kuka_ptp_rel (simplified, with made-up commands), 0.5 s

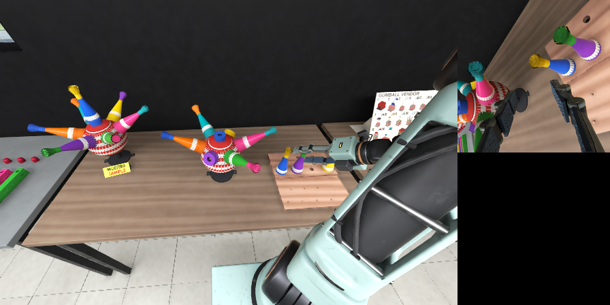R joints 48 14 -8 127 62 61 -76, 413 -184 205, 62 43 -66, -16 -76 -63, 58. Torso joints 342. Base. Camera 0 129 661, 70 -5 -71, -7 -100 0

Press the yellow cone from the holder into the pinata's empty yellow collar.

PTP_REL {A1 7.05, A2 12.48, A3 -0.83, A4 -9.98, A5 3.75, A6 -0.55, A7 -27.33}
